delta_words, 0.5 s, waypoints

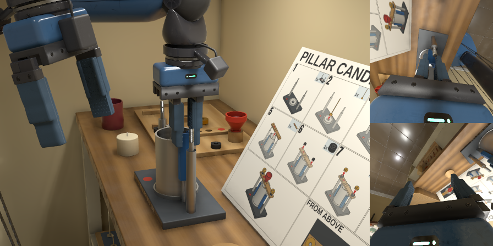R -125 172 523, 24 97 -6, 37 -3 93, 94. L 1 269 724, 0 100 0, -95 0 -33, 19. Base. Camera 1254, 0 32 95, 100 0 0

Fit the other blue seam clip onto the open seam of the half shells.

R down 1 L down 43 tipaway 0 close 19 B500501500
